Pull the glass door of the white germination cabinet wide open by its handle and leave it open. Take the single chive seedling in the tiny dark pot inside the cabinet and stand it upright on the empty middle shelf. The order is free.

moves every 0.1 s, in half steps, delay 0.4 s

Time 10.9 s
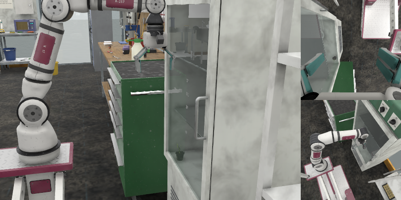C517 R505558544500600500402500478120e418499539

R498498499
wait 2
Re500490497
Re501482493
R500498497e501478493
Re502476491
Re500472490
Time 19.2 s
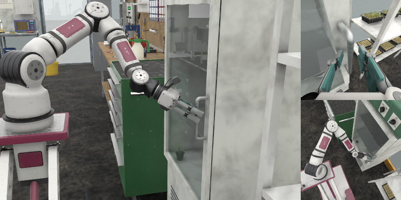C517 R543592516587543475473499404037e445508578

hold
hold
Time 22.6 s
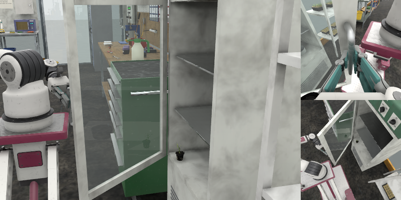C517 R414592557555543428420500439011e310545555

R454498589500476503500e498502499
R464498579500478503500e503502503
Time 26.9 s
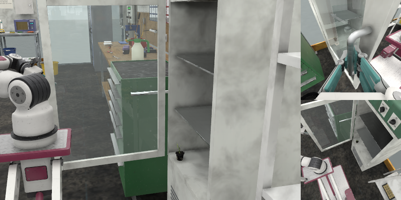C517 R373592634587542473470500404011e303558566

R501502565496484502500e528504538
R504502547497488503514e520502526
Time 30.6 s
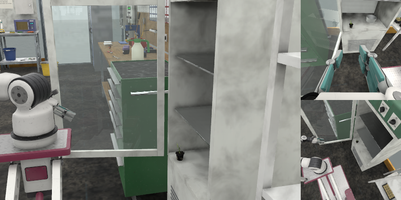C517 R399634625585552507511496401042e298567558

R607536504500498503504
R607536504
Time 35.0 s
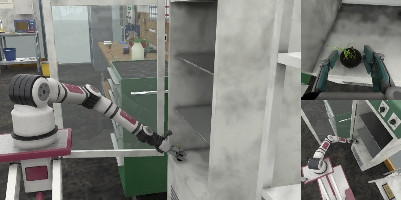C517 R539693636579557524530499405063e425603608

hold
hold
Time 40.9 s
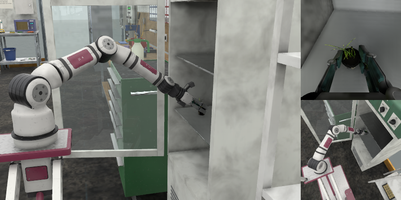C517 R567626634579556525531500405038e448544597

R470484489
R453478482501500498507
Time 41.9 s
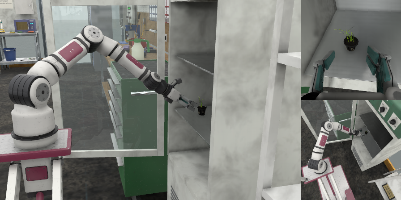C517 R548619628579556526531501405082e432533602

R482490493
hold
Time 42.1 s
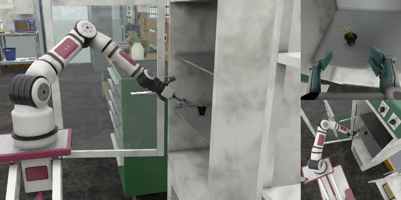C517 R540615625578556526531501405093e425528603

hold
hold
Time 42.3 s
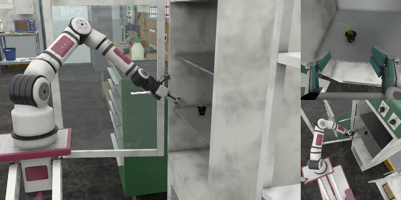C517 R534613623579556526531500405096e419524603

hold
hold
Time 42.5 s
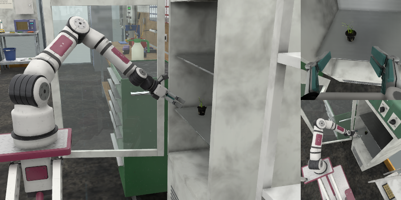C517 R533613623579556526531500405096e417523603

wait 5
R501496498
hold
hold
hold
hold
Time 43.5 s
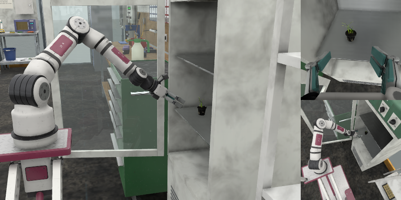C517 R533613623579556526531500405096e417523603

hold
hold
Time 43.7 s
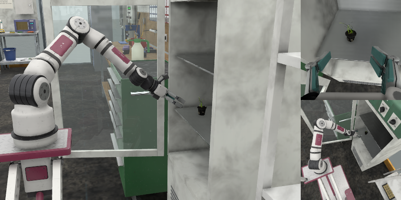C517 R534613623579556526531500405096e418523603

hold
hold
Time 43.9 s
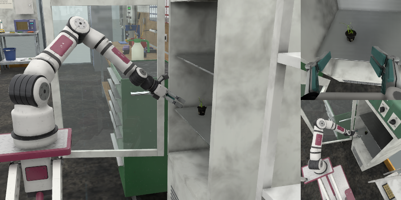C517 R534613623579556526531500405096e418523603

hold
hold
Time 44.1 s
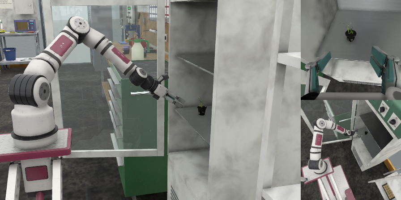C517 R534613623579556526531500405096e418523603

hold
hold
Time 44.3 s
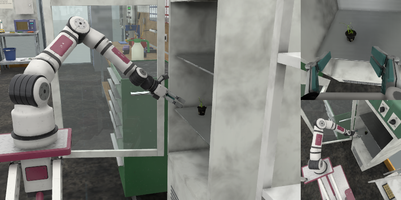C517 R534613623579556526531500405096e418523603

done
